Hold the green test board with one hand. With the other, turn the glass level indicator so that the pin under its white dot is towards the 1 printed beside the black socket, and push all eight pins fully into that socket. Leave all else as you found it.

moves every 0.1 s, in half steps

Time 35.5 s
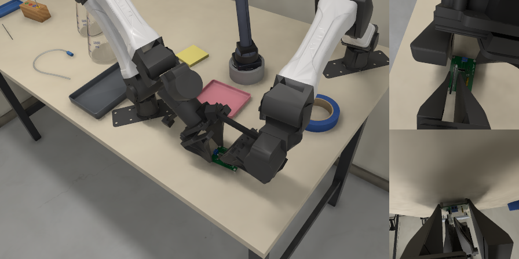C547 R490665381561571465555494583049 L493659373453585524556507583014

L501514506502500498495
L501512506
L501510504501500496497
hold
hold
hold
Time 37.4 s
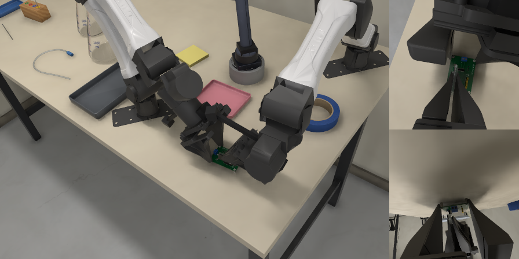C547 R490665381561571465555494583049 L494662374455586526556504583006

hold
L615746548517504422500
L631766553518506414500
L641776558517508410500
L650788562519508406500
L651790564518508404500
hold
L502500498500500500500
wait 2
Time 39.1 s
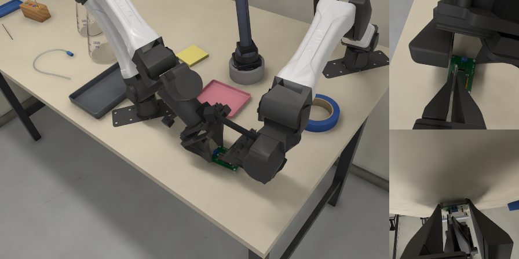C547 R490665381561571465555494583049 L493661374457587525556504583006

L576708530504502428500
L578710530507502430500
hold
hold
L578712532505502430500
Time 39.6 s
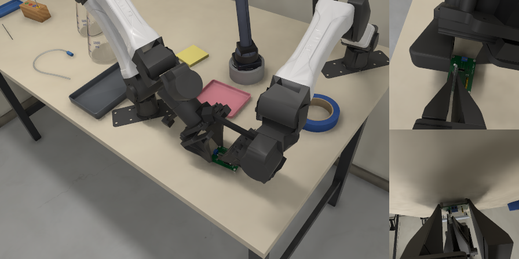C547 R490665381561571465555494583049 L493661374459588525556503583006

L581716533504502428500
L581716533
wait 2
L587728534506504424500
L593740537507504420500
L596744539
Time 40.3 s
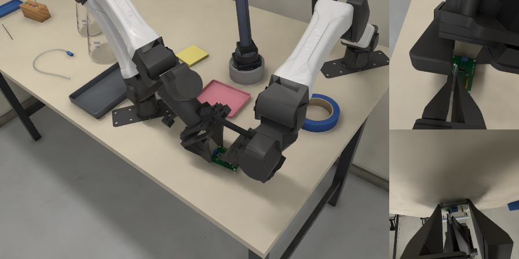C547 R490665381561571465555494583049 L493662374460588525556501583006

L593734537506504424500
L576698528504504437500
L558660519502502451500
L539620514500500464500
L524582512498500476500
L512542508496500488500
L499506508495500497500
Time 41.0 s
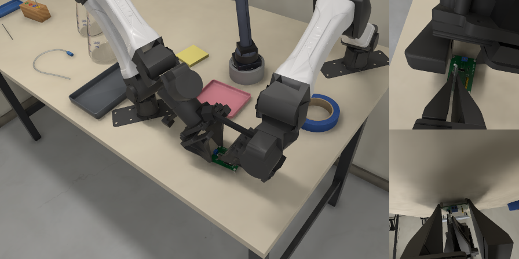C547 R490665381561571465555494583049 L493660374457588523555505583006

L497500507497502496500
L499504506
L503522508498500490500
L510540509500500486500
L510542509
L510542511502500486500
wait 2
L508534509500500488520
L509526505
L521502494499500492500
L536474486
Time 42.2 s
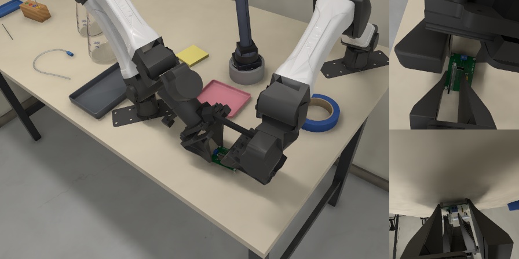C547 R490665381561571465555494583049 L495661374459588523555504583026

L554452483496502499500
R500500500500502500500 L571438478
R500502500500512500500 L584428480490498502500
R500502498500524500500 L587426487492498501500
R502502498498532500500 L575436498494500503500
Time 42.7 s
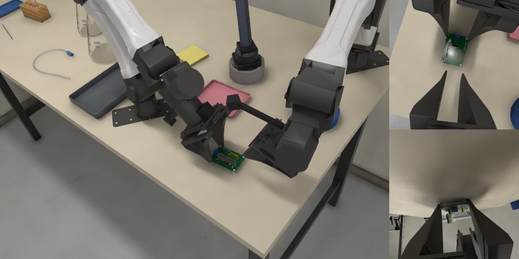C547 R491665381559571461560494580049 L509650370459589521555506583026

R504502499498532500500 L557452503
R510498496498532498500 L536472508498502500500
R511496494500530498500
R509496494500522498500 L511490504
hold
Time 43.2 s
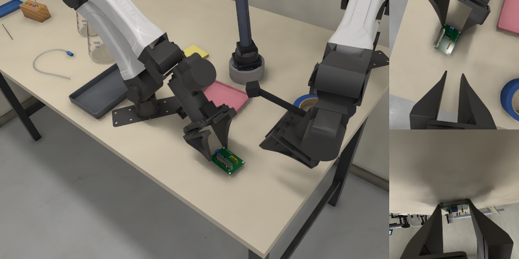C547 R492666380548571448577494564049 L516645370459589520556507583026

L506488501
hold
R506494497498500498519
R504496497
R502494500500500500500
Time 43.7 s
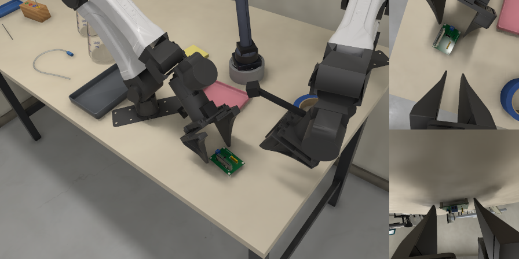C547 R492666380548571448577494563068 L516645370459589520556507583026

R498468502
R497436505
R502406502497500496500
R506398497
R505410495
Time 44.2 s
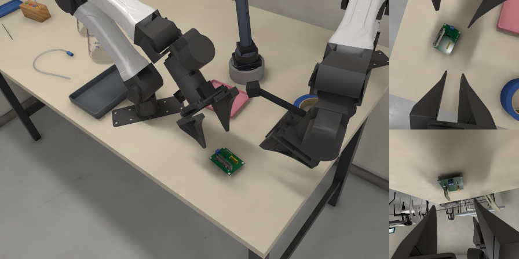C547 R491650381548571448577494563068 L516645370459589520556507583026

R503428495500500500500
R504456497
R502478500
hold
hold
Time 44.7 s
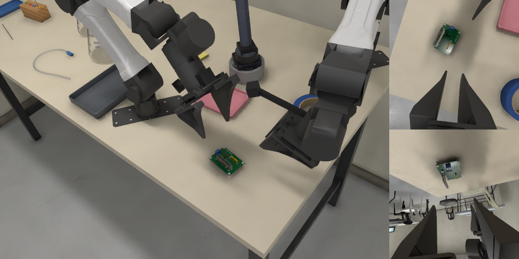C547 R492644380548571448577494563068 L516645370459589520556507583026

hold
hold
hold
hold
hold
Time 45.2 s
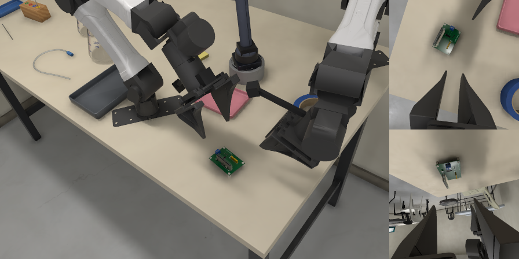C547 R492644380548571448577494563068 L516645370459589520556507583026

done
